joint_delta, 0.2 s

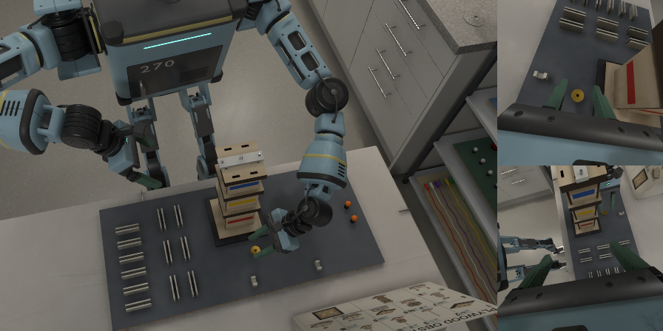R joints 133 62 -104 129 -68 55 -22, 394 -149 346, 8 56 -82, 99 -12 1, 110. L joints 88 21 -92 53 -53 56 -87, 575 66 67, -9 -70 -71, -99 12 0, 46. Torso joints 448. Base. Camera 984 -207 1250, -47 25 -84, 38 92 7

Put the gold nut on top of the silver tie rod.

L490493503485500500487500 B500500500
